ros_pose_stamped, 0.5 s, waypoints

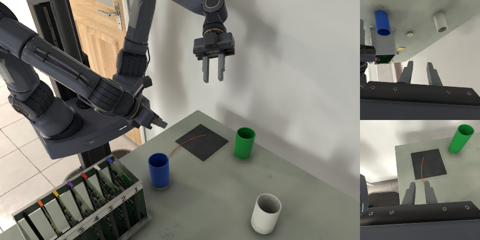R 437 82 937, 5 68 -73, 100 -2 4, 20. L 542 198 1106, 61 -58 -54, 78 56 28, 30. Camera 995 -276 1479, -61 48 -63, 62 78 -1
right_pose: {position: {x: 0.4371, y: 0.0819, z: 0.9370}, orientation: {x: -0.660, y: -0.657, z: -0.275, w: 0.240}}
right_gripper: {position: 0.0196}
left_pose: {position: {x: 0.5420, y: 0.1985, z: 1.1060}, orientation: {x: 0.460, y: 0.747, z: -0.099, w: 0.469}}
left_gripper: {position: 0.0304}

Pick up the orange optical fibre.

right_pose: {position: {x: 0.4521, y: 0.1323, z: 0.8477}, orientation: {x: -0.627, y: -0.740, z: -0.157, w: 0.184}}
left_pose: {position: {x: 0.5587, y: 0.2001, z: 1.0801}, orientation: {x: 0.652, y: 0.662, z: -0.163, w: 0.330}}
